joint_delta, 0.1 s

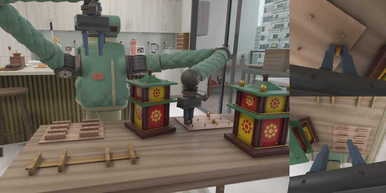R joints 133 32 -113 100 -55 87 46, 722 -82 1108, 0 0 -100, 24 -97 0, 40. L joints 111 65 -116 121 93 -79 -112, 645 345 783, 0 0 -100, 24 -97 0, 16. Torso joints 460. Camera 1490 -108 1115, -94 26 -22, 27 96 1

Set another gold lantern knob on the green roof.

L503501503501504495499484
